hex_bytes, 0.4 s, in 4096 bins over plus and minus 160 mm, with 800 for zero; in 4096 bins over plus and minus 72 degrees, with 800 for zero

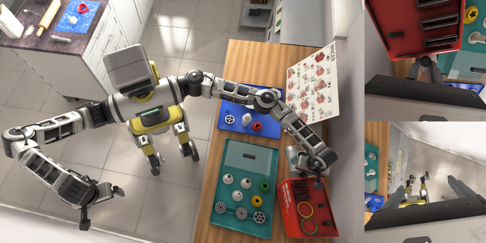R -339 816 95, 0 100 0, -95 0 -31, 110. L 431 1056 226, 0 100 -2, -93 1 35, 26. Base. Camera 2076, -8 90 42, 100 9 0

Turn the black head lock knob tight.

8008008008008008000008048088018017FF6EBA15800800800
